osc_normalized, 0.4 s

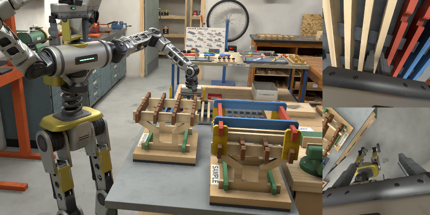R 301 -199 491, 0 0 -100, 0 -100 0, 110. L 251 576 39, -1 0 -100, -83 -55 1, 11. Base. Camera 1329 -901 661, -62 71 -32, 75 66 1

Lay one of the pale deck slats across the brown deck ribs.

[0.000, 0.000, 0.000, 0.000, 0.000, 0.000, -1.00, 0.134, -0.268, 0.435, 0.002, -0.002, -0.233, 1.00, 0.000, 0.000, 0.000]
